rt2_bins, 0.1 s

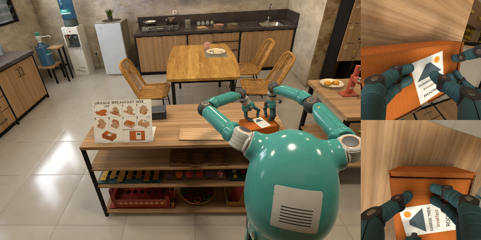R 619 62 896, 1 0 -100, -85 -52 -1, 27, tips 0 -22 145, 12 22 147, -12 22 147. L 584 157 903, 18 -45 -87, 32 -81 49, 26, tips 0 24 145, 12 -19 147, -12 -21 146. Base. Camera -889 245 1813, 80 25 -54, 26 -96 -6

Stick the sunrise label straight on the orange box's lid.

0 128 128 128 128 128 128 173 128 128 128 128 128 128 128 128 128 127 128 129 128 128 128 204 128 128 128 128 127 128 128 127 128 128 128 128
